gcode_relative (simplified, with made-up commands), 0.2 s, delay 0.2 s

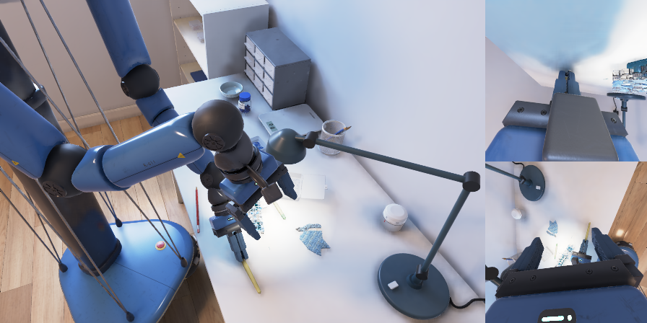R 624 -57 1070, 38 14 -92, -36 -89 -28, 94. L 540 -10 769, 54 -46 -71, 64 76 0, 6. Camera 727 -425 1591, -28 64 -71, 92 40 0

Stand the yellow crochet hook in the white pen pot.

T2 G91 G1 X-0.1 Y-0.5 Z18.8 A0.0 B0.0 C0.0 S0.0
